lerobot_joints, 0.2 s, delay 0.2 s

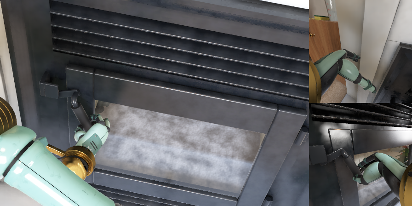R joints 145 118 -25 121 -69 50 -6, 336 -255 428, 74 43 -52, 63 -71 31, 16, tips 13 24 104, 18 53 105, 4 52 105. L joints 156 6 82 137 92 84 14, 303 -5 698, 59 -48 -65, -65 -76 -3, 81, tips 13 10 103, 18 -89 104, 3 -89 105. Torso joints 271. Camera -289 -444 1195, 69 5 -72, 18 -98 10
{"right_j1.pos": 144.7, "right_j2.pos": 117.6, "right_j3.pos": -24.7, "right_j4.pos": 121.2, "right_j5.pos": -68.8, "right_j6.pos": 50.3, "right_j7.pos": -6.3, "right_grip.pos": 20, "right_thumb_x.pos": 12.5, "right_thumb_y.pos": 24.1, "right_thumb_z.pos": 104.2, "right_index_x.pos": 18.3, "right_index_y.pos": 52.6, "right_index_z.pos": 105.4, "right_middle_x.pos": 3.5, "right_middle_y.pos": 52.4, "right_middle_z.pos": 104.8, "left_j1.pos": 155.9, "left_j2.pos": 5.8, "left_j3.pos": 82.1, "left_j4.pos": 136.7, "left_j5.pos": 92.1, "left_j6.pos": 83.6, "left_j7.pos": 13.9, "left_grip.pos": 100, "left_thumb_x.pos": 12.7, "left_thumb_y.pos": 10.2, "left_thumb_z.pos": 103.3, "left_index_x.pos": 17.8, "left_index_y.pos": -89.0, "left_index_z.pos": 104.3, "left_middle_x.pos": 3.4, "left_middle_y.pos": -89.5, "left_middle_z.pos": 105.3, "t1.pos": 271.0}

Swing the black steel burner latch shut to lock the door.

{"right_j1.pos": 146.5, "right_j2.pos": 121.8, "right_j3.pos": -25.9, "right_j4.pos": 118.4, "right_j5.pos": -72.6, "right_j6.pos": 44.5, "right_j7.pos": 10.1, "right_grip.pos": 1, "right_thumb_x.pos": 16.5, "right_thumb_y.pos": 47.1, "right_thumb_z.pos": 96.2, "right_index_x.pos": 17.2, "right_index_y.pos": 36.9, "right_index_z.pos": 99.4, "right_middle_x.pos": 3.8, "right_middle_y.pos": 45.7, "right_middle_z.pos": 102.1, "left_j1.pos": 155.9, "left_j2.pos": 5.8, "left_j3.pos": 82.1, "left_j4.pos": 136.7, "left_j5.pos": 92.1, "left_j6.pos": 83.6, "left_j7.pos": 13.9, "left_grip.pos": 100, "left_thumb_x.pos": 12.7, "left_thumb_y.pos": 10.2, "left_thumb_z.pos": 103.3, "left_index_x.pos": 17.8, "left_index_y.pos": -89.0, "left_index_z.pos": 104.3, "left_middle_x.pos": 3.4, "left_middle_y.pos": -89.5, "left_middle_z.pos": 105.3, "t1.pos": 271.1}
